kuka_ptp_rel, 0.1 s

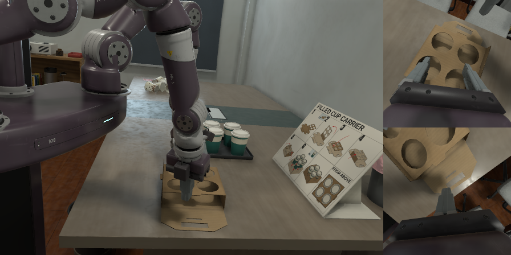R joints -45 56 2 104 43 13 96, 340 145 97, -1 21 -98, 100 -4 -2, 0. L joints 65 40 41 103 73 40 -9, 281 340 89, 46 -47 -75, -75 -67 -4, 80. Torso joints 745. Base. Camera 549 -488 493, -31 90 -31, 93 35 10

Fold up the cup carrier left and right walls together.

R: PTP_REL {A1 0.15, A2 0.72, A3 -0.99, A4 0.22, A5 -8.71, A6 -1.37, A7 11.52}
L: PTP_REL {A1 2.16, A2 -0.76, A3 0.92, A4 -0.11, A5 2.79, A6 -0.17, A7 -0.70}
